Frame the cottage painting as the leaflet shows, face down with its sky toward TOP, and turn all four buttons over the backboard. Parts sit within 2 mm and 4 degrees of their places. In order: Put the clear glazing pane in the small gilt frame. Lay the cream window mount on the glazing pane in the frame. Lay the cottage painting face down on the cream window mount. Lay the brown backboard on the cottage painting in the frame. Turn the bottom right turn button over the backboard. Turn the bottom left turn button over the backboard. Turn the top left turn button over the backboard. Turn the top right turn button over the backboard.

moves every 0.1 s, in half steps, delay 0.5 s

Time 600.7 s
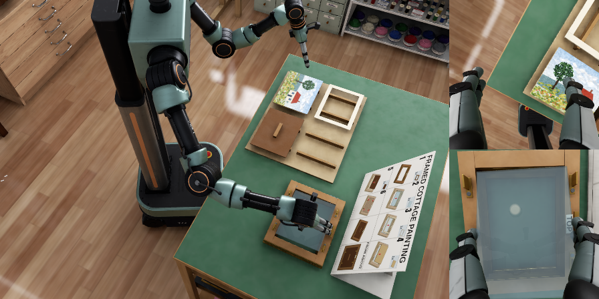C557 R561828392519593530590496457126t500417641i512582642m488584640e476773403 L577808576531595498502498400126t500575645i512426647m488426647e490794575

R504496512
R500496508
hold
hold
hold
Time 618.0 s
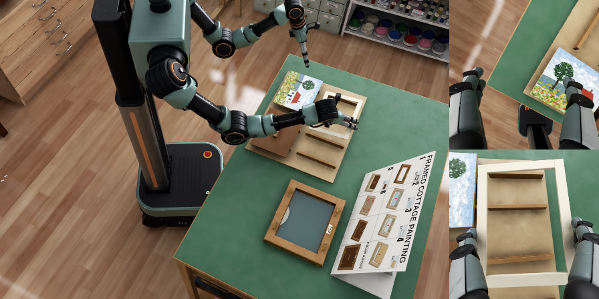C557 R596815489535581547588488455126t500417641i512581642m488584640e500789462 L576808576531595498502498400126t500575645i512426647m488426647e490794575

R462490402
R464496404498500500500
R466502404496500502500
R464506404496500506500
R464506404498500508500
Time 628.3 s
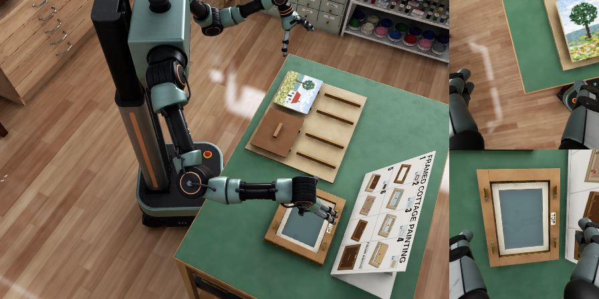C557 R560810394521596520589490456126t500409635i512589637m488590636e471767397 L572814597541588478431515430126t500590636i512411637m488411637e476796611

L482486516502528490500
L484488512502522492500
L488490510502518494500
L492494506
hold
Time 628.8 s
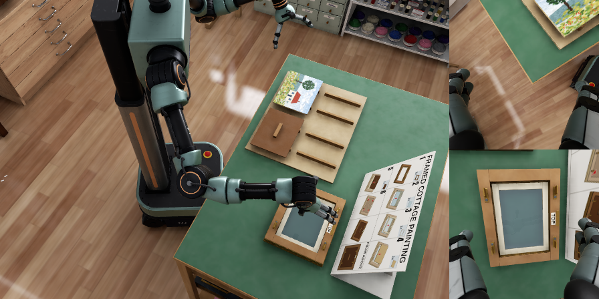C557 R560810394521596520589490456126t500409635i512589637m488590636e471767397 L567812604542585468414525456126t500591635i512410636m488410636e469791625

hold
hold
B499501498
B497504490
B494509478
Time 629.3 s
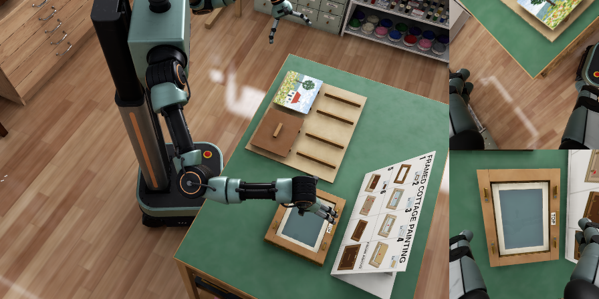C557 R560810394521596520589490456126t500409635i512589637m488590636e471767397 L564810606540583462409531470126t500591635i512410636m488410636e465787633

B490513466
B487517456
B485521447
B482525437
B481527432
B480530426
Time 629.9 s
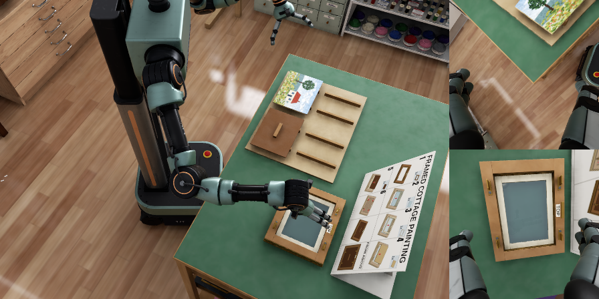C557 R553810390522596519587490452126t500409635i512589637m488590636e465767397 L566810602539583461408530474126t500591635i512410636m488410636e467787633

B479532422
B478531422
B479531422
B479531422
B480529428
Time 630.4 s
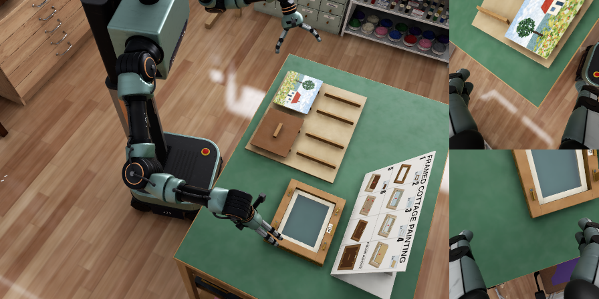C557 R511810379526596514574490434126t500409635i512589637m488590636e430767404 L571809583529583453405530495126t500591635i512410636m488410636e481787635

B481527433
B483524439
B486520449
B488517457
B491512469
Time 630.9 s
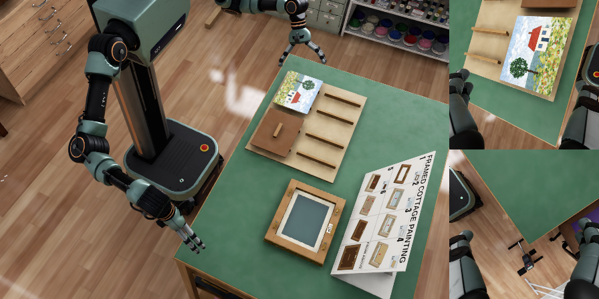C557 R456810379529596506552489415126t500409635i512589637m488590636e386767427 L572809557514583447408530523126t500591635i512410636m488410636e501787632

B494507479
hold
hold
hold
hold
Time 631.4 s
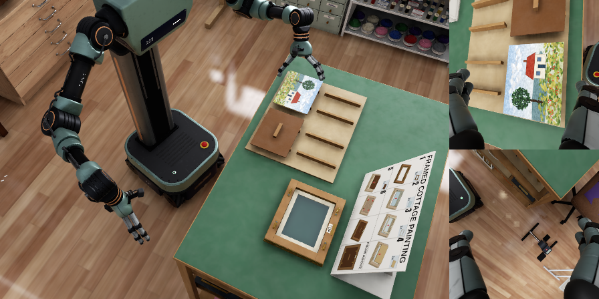C557 R419810388530596500534489407126t500409635i512589637m488590636e358767451 L568810539503583445414530541126t500591635i512410636m488410636e515787627

hold
hold
hold
hold
L496506493506500503500
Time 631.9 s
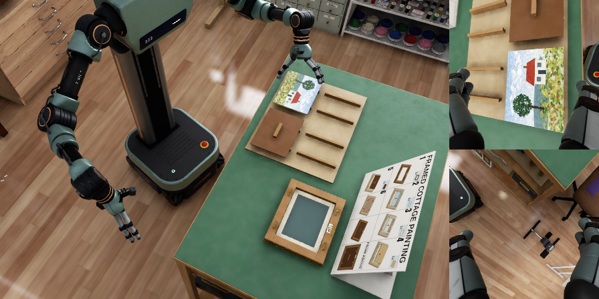C557 R415810389529596499532490406126t500409635i512589637m488590636e354767455 L567810536502583445415530543126t500591635i512410636m488410636e517787625

L492514483513498504500
L489522475520496506500
L486526469524496507500
L483530463525496509500
L482534462528496509500
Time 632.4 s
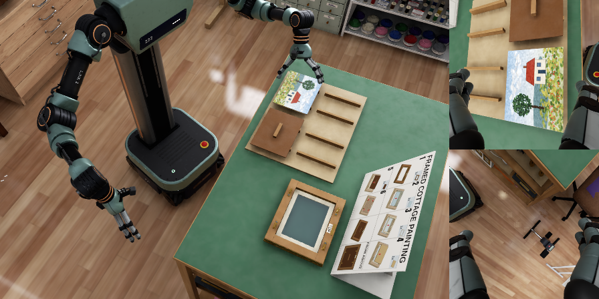C557 R415810389529596499532490406126t500409635i512589637m488590636e354767455 L567810537502584445415530543126t500591635i512410636m488410636e517787626

L483534463528496509500
L485534467527498507500
L489540477521498507500
L493542490511498506500
L497536500506500503500
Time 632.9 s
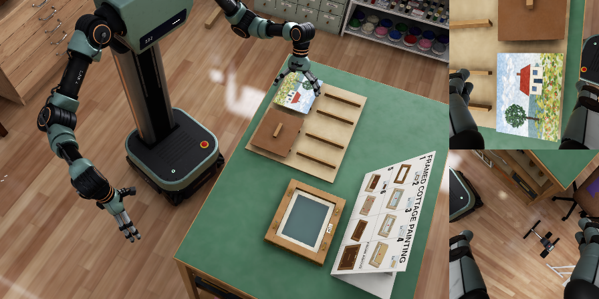C557 R415810389529596499532490406126t500409635i512589637m488590636e354767455 L564817529497593463412515545126t500591635i512410636m488410636e513793604

L500528503503500503500
L501514501
hold
L500498503
hold
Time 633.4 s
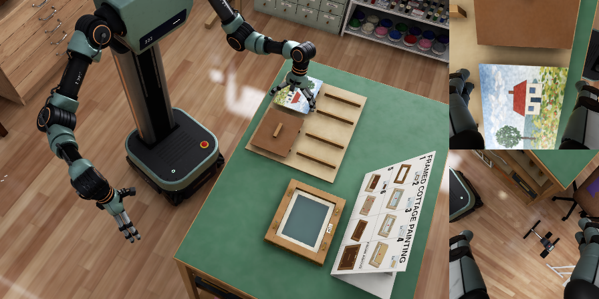C557 R414810389529596499532490406126t500409635i512589637m488590636e353767455 L560828522491598481411501545126t500591635i512410636m488410636e508793585

hold
hold
Lt500494504i500504503m500504503
hold
Lt500495504i500504503m500504503
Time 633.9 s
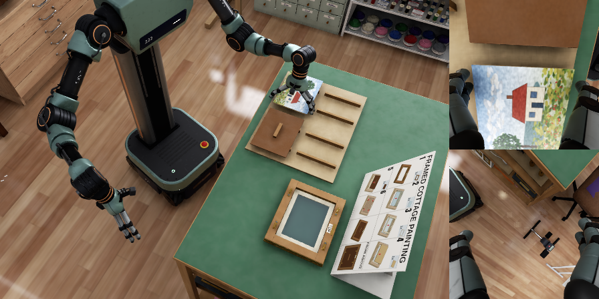C557 R414810389529596499532490406126t500409635i512589637m488590636e353767455 L560831522490598482411500545126t500591635i512410636m488410636e508794584

Lt500496503i500504503m500504503
Lt500495503i500504503m500504503
Lt500494503i500504503m500499499
Lt500499500i500501500m500501500
Lt500497501i500503501m500504502
Lt500494503i500506502m500508504
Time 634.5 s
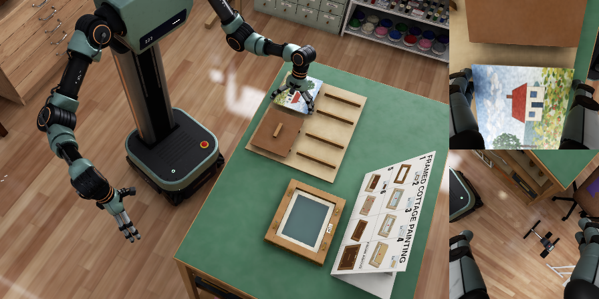C557 R415810389529596499532490406126t500409635i512589637m488590636e353767455 L561831523490598482411500545126t500585639i512414639m488414639e508794584

Lt500492504i500507503m500508504
Li500506503
Lm500506503
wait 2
L500494503496500501500
L500488503490500504500
L501480504484500507500
L503476506482500510500
L503472508479500510500
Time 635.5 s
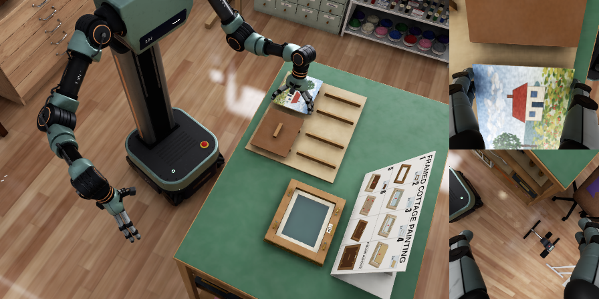C557 R414810389529596499532490406126t500409635i512589637m488590636e353767455 L561831523490598482411500545126t500582641i512417641m488416640e508794584

L503470511474500511500
L504464513469500514500
L507460516467500515500
L508458520466500517500
L510456524466500517500
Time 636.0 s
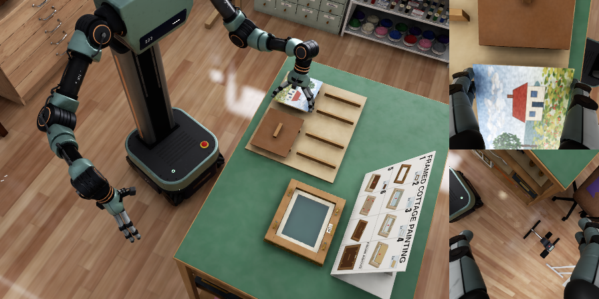C557 R415810389529596499532490406126t500409635i512589637m488590636e353767455 L561827523485594470411500545126t500582641i512417641m488416640e511793589

L511452528466500517500
L513452533466500517500
L514456534466500517500
L514458537463500517500
L515462538463500517500
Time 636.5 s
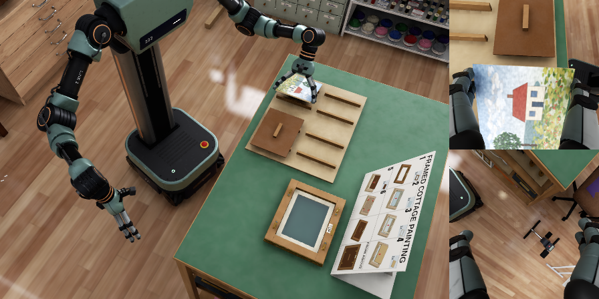C557 R415810389529596499532490406126t500409635i512589637m488590636e353767455 L562817526473580446411500545126t500582641i512417641m488416640e517790604

R501498504 L518464541466500517500
R517504514506498494500 L518466544466500517500
R534510526511494486500 L520468545466500517500
R549514538517492480500 L521472547466500517500
R561518544521490476500 L522476548466500517500
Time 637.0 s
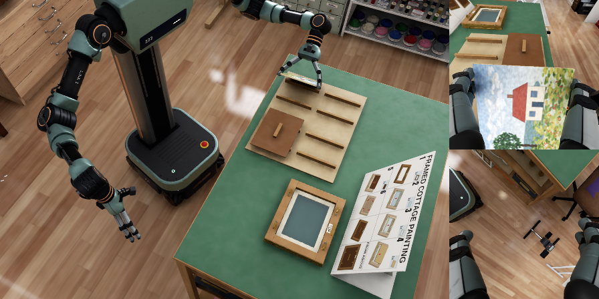C557 R415810389529596499532490406126t500409635i512589637m488590636e353767455 L566805534462554425411500545126t500582641i512417641m488416640e522784620

R568520548523490475500 L521480550466500517500
R571520551524490473500 L521484550465502515500
R569518553524490473500 L522488551465502515500
R572512553524488470500 L520484548467500515500
R570504554523488469500 L511458531477500511500
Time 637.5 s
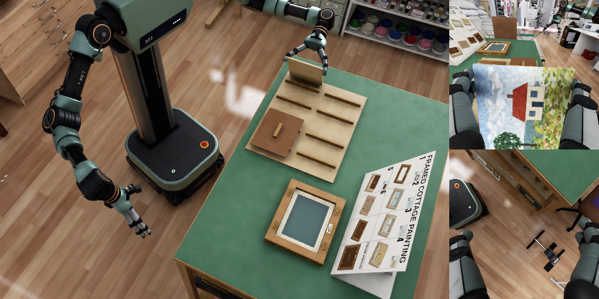C557 R423812395539591510535495406126t500409635i512589637m488590636e356770456 L572796545456522413410500545126t500582641i512417641m488416640e524779627

R569498555521490470500 L500432511489502506500
R569494555523490472500 L479430476496504501500
R572492555523490472500 L456444442499506501500
R573492554523490469500 L445462419499508501500
R570488554521490470500 L442476414499508501500
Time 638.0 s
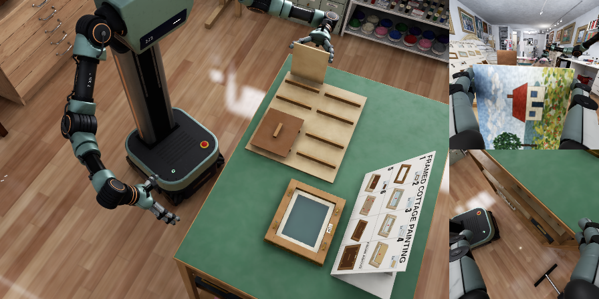C557 R444817409559574533545505411126t500409635i512589637m488590636e368778458 L579791558456488411410500544126t500582641i512417641m488416640e528777621

R568482554521490470500 L441482412499510501500
R565476554521492470500 L441482415499510501500
R563472555523492469500 L440480413500508500500
R563470558523492469500 L438480412500508500500
R562468557520492469500 L441482412497510500500
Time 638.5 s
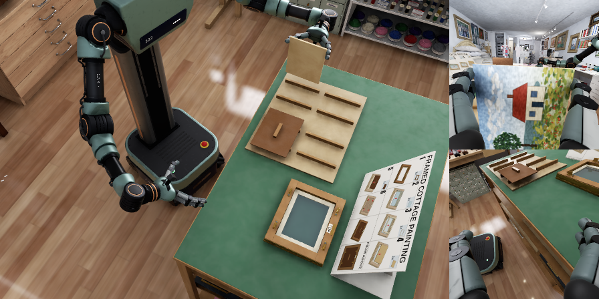C557 R464815424572547552555509417126t500409635i512589637m488590636e380785462 L570777545451484414413500549126t500582641i512417641m488416640e525779626

R562466554520492469500 L441482412497510500500
R559464554521494470500 L442482414500508500500
R558458555524494470500 L440482413500508500500
R554456554523494472500 L441482415500508500500
R555454555521494470500 L441482415500508500500
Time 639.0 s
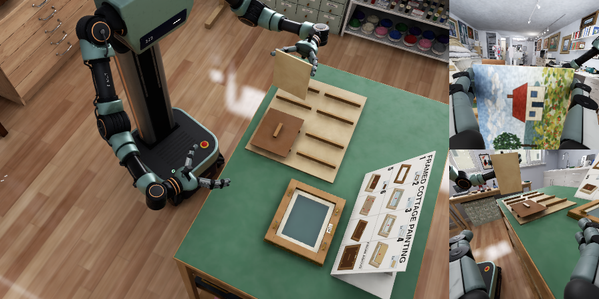C557 R482808439575514564564508423126t500409635i512589637m488590636e393789467 L553772522444483419418500557126t500582641i512417641m488416640e520787614

R554454557521494470500 L448482425500508500500
R554454557520496475500 L454486433500508500500
R551458557513498484500 L459486442500506500500
R544466550504498493500 L466488455500504500500
R532474541 L472490463500504500500
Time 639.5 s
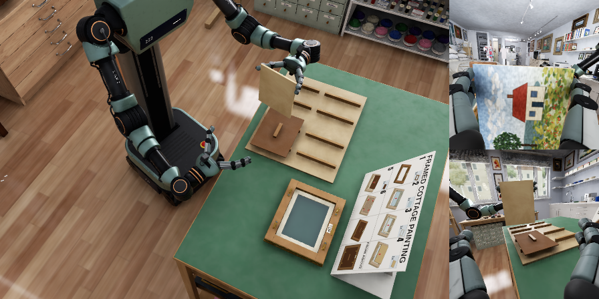C557 R499796453570480568570504429126t500409635i512589637m488590636e408790473 L537768498438481424423500564126t500582641i512417641m488416640e513792594

R523482528 L480494474
R511490517 L489494486
hold
hold
hold
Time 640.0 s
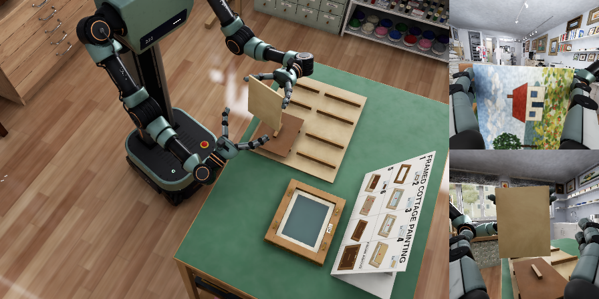C557 R513786466563461567573500431126t500409635i512589637m488590636e419790481 L526765482433481428427500568126t500582641i512417641m488416640e507792577

hold
hold
hold
hold
hold
R496498499
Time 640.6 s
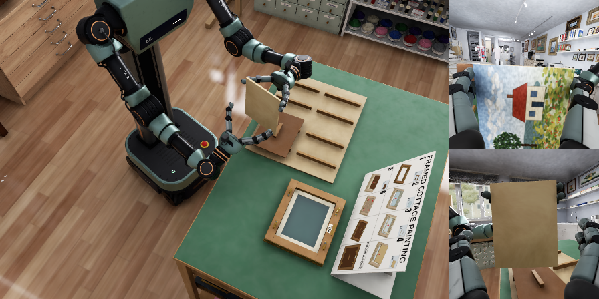C557 R515784469563461567573500431126t500409635i512589637m488590636e421791484 L525764479433481429427499569126t500582641i512417641m488416640e506791574

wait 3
R513496518
R527494533
R537494543
R535494541500500503500 L499498501
R528496534
R520496526 Li500504502m500507503
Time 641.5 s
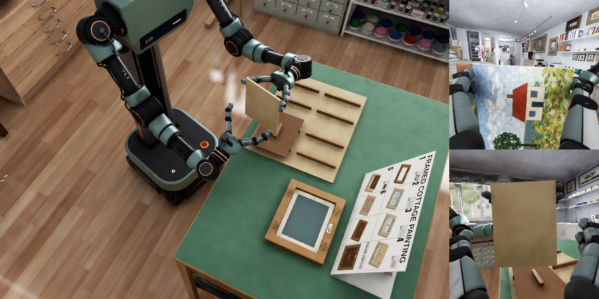C557 R515784469563461567573500431126t500409635i512589637m488590636e421791484 L525764479433481429427499569126t500582641i512417641m488416640e506791574

R508496514
hold
hold
hold
Rt500504503i500495503m500496503
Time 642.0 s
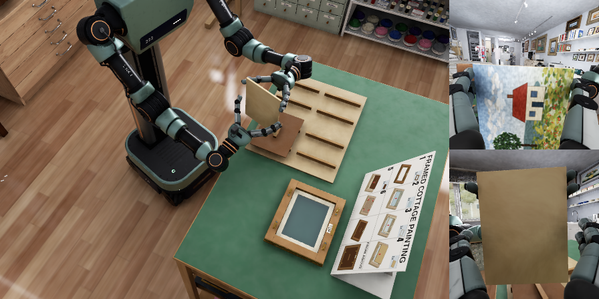C557 R524784478564462567573501431126t500409635i512589637m488590636e426790489 L525764479433481429427499569126t500582641i512417641m488416640e506791574

hold
Rt500504503i500496503m500496503
Rt500504503i500497502m500496503
Rt500504503i500497502m500496503
Rt500504503i500497503m500495503
Rt500499500i500497503m500495504
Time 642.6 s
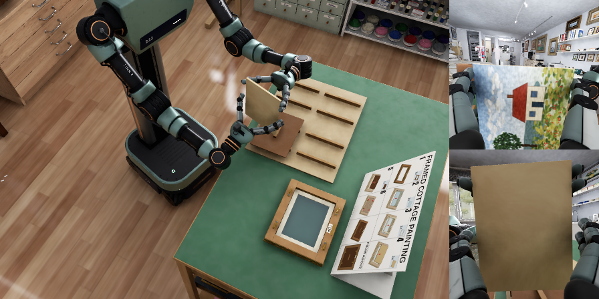C557 R525784479564462567573501431126t500410636i512589637m488589637e427790490 L525764479433481429427499569126t500582641i512417641m488417640e506791574

Rt500499499i500496503m500499500
Ri500493504
Ri500493504m500500499
R497498503t500505503i500496502m500495503
Rt500508504i500494502m500493504
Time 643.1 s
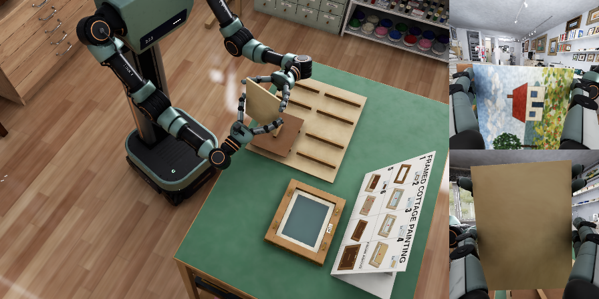C557 R525784479564462567573501431126t500416640i512583641m488584641e427790490 L525764479433481429427499569126t500582641i512417641m488417640e506791574

Rt500510505i500491503m500491505
hold
Rm500492503
Ri500491503
Rm500493503
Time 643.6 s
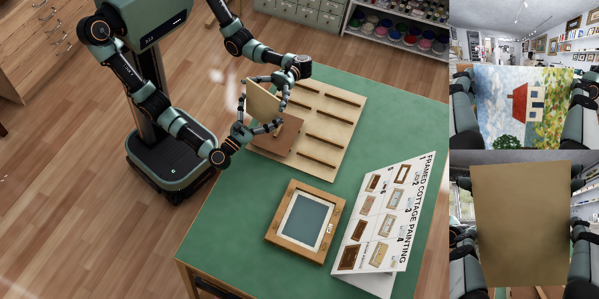C557 R525784479564462567573501431126t500415640i512580644m488582642e427790490 L525764479433481428427499569126t500583641i512417641m488417640e506791574

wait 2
Lt500496502i500502501m500503502
Lt500501500i500500501m500500501
Ri500490504 Lt500501499i500498499m500499499
Lt500502498i500497498m500498498
Lt500503497i500496496m500496496
Lt500506495i500495496m500495496
Lt500505496m500497498
Rt500508504i500490504m500495502 Lt500503498m500498499
Li500498499
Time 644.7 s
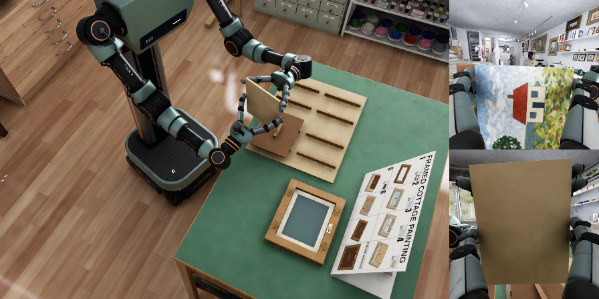C557 R525784479564462567573501431126t500417641i512579644m488581643e427790490 L525764479433481428427499569126t500585640i512416641m488416640e506791574

Lt500501500m500499500
hold
hold
L504500510
L518504524
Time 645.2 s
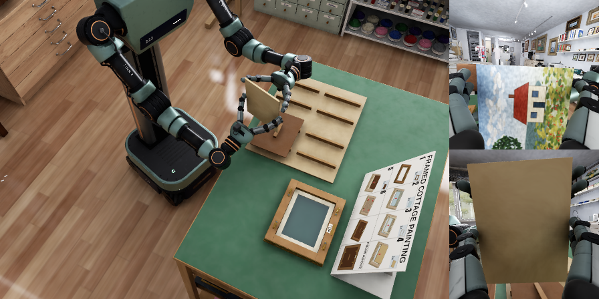C557 R525784479564462567573501431126t500416640i512578644m488580643e427790490 L525764479433481429427499569126t500590635i512411637m488411636e506791574

R493500496 L531508537
R483506486 L541510547
R470510473499500501500 L539510548
R459510462497502508500 L532508541
R452508452494506517500i500490504m500497501 L520504526
R445502447490508524500 L506498511
R439498442487508530500
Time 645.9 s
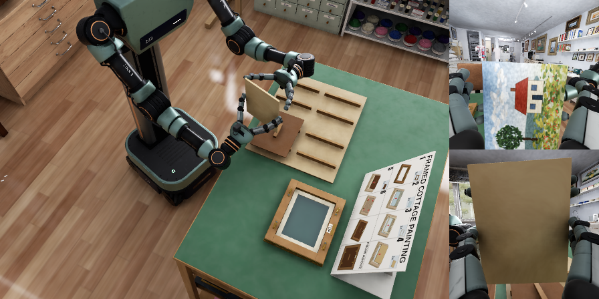C557 R525784479564462567573501431126t500416640i512578644m488580643e427790490 L529765483433481428427499569126t500591635i512410636m488410636e509791577

R438496440487510532500 L497498500
R439498439486510534500
R439500442487510532500
R441502440487510532500
R441508440487510532500
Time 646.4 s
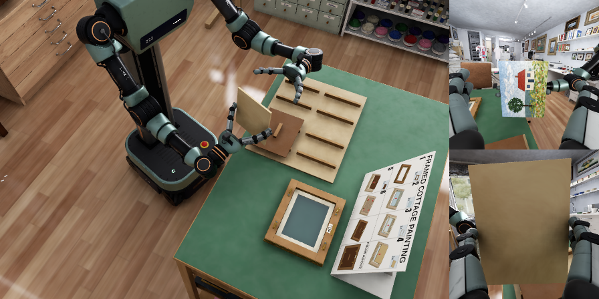C557 R514787468570473566570506429126t500416640i512578644m488580643e416794485 L536768492433481429427499569126t500591635i512410636m488410636e514789583

R441512440487510532500i500489505
R439516439486510534500
R445514445486510531500
R452510452489508528500
R459508462490506524500
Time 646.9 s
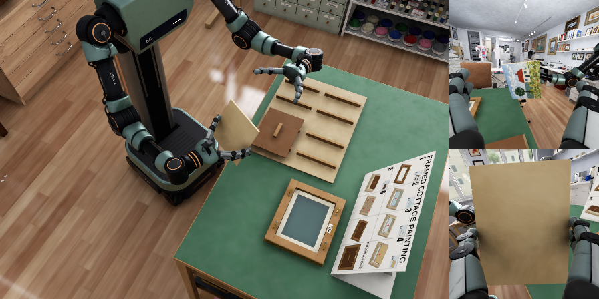C557 R498788452580505560559518421126t500416640i512578644m488580643e399795476 L536768492433481429427499569126t500591635i512410636m488410636e514789583

R468506470493504518500
R477504480494504511500
hold
R497500500
hold
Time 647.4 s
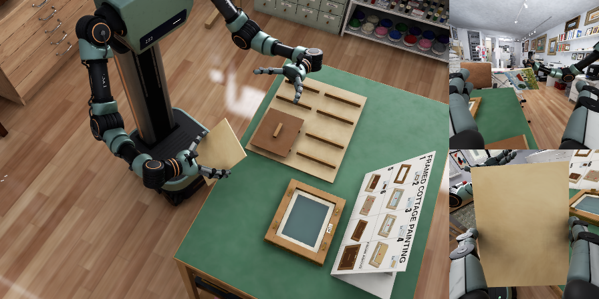C557 R483793436579535551545524414126t500416640i512578645m488580643e387789466 L536768491433481429427499569126t500591635i512410636m488410636e514789583

hold
R500496503
hold
R501496504
hold
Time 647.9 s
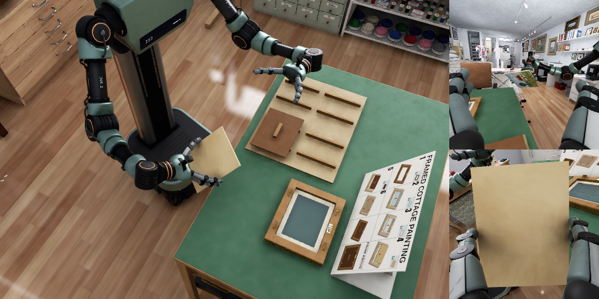C557 R478795431577544547540524412126t500416640i512578645m488580643e384787464 L536768491433481429427499569126t500591635i512410636m488410636e514789583

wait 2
Rt500504502i500495502m500499501
Rt500499500i500500501m500500501
Rt500498499i500501499m500501499
Rt500497498i500502498m500502498
Rt500492493i500513490m500511492
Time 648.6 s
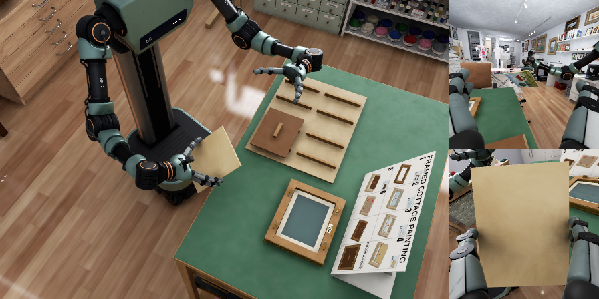C557 R479795431577544547540524412126t500416640i512578645m488580643e384787464 L536768491433481429427499569126t500591635i512410636m488410636e514789583

Rt500494495i500512491m500509494
hold
Ri500503498
Rt500501500
hold
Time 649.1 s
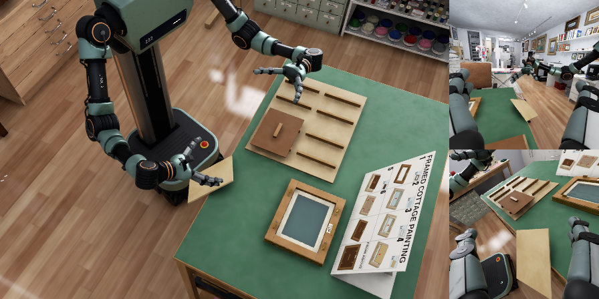C557 R479794431577544547540524412126t500413639i512580644m488582642e384787464 L536768492433481429427499569126t500591635i512410636m488410636e514789583

hold
hold
hold
hold
hold
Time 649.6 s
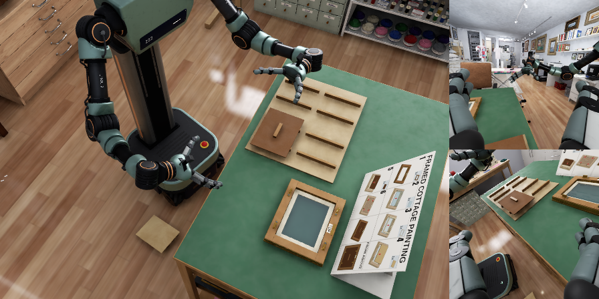C557 R479794431577544547540524412126t500409635i512590636m488590636e384787464 L536768492433481429427499569126t500591635i512410636m488410636e514789583

R499498501
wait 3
R497498503 B495497502
B486492506
R494496503500500500500 B475486511
B465481515
B457476518
B450472521
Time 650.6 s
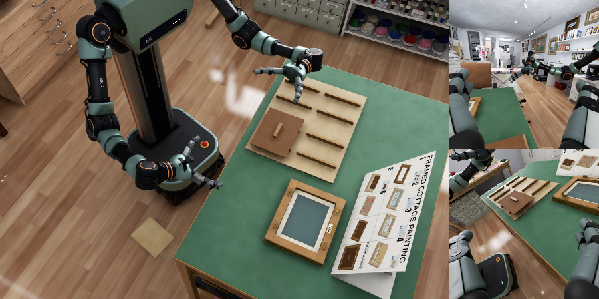C557 R479795431577544547540524412126t500409635i512590636m488590636e384787464 L536768491433481429427499569126t500591635i512410636m488410636e514789583

B447469522
B443467524
B442467525
B443468525
B447470523
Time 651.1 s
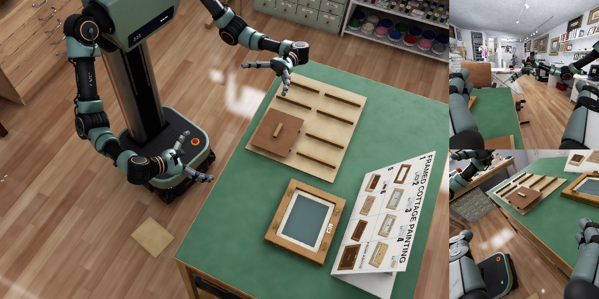C557 R468794438574544550544525414126t500409635i512590636m488590636e372787467 L524768501436481426424499565126t500591635i512410636m488410636e497789591

B453473520
B459476518
B467481514
B475487510
B486493506
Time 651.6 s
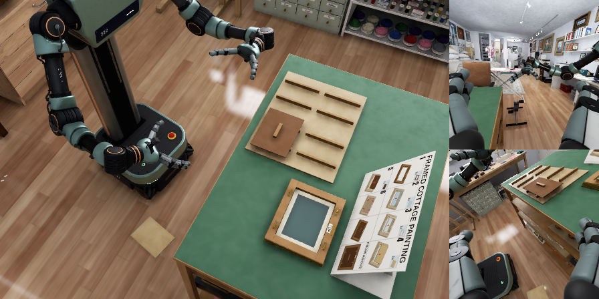C557 R446794451570544557552525418126t500409635i512590636m488590636e348787471 L495767519443481420419500558126t500591635i512410636m488410636e461789606

hold
hold
hold
hold
hold
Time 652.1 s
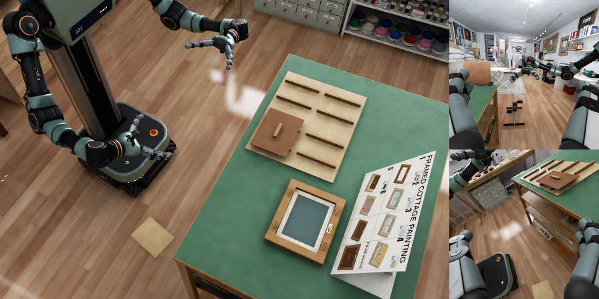C557 R430795458566544561556525421126t500409635i512590636m488590636e332787473 L475767529448481417415499553126t500591635i512410636m488410636e436789614

hold
hold
hold
hold
hold
